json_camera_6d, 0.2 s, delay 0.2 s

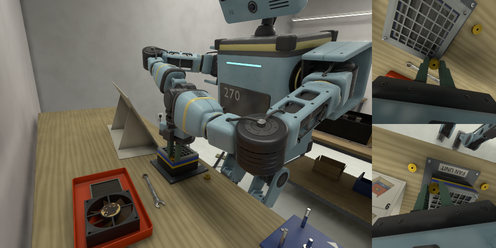R -18 69 812, -8 94 34, 89 22 -40, 22. L -43 116 673, -8 94 34, 78 27 -57, 23. Base. Camera 432, 8 -94 -34
{"right": {"position": [-0.018, 0.069, 0.812], "rotation": [0.450, -0.271, 0.851, 0.890, 0.218, -0.402], "gripper": 0.022}, "left": {"position": [-0.043, 0.116, 0.673], "rotation": [0.623, -0.225, 0.749, 0.779, 0.271, -0.566], "gripper": 0.023}, "base": [0.000, 0.000, 0.000]}

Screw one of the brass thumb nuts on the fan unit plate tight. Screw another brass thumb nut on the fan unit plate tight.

{"right": {"position": [-0.019, 0.068, 0.813], "rotation": [0.963, -0.021, 0.269, 0.259, 0.352, -0.899], "gripper": 0.017}, "left": {"position": [-0.044, 0.116, 0.673], "rotation": [0.995, 0.051, 0.084, 0.061, 0.346, -0.936], "gripper": 0.017}, "base": [0.000, 0.000, 0.000]}
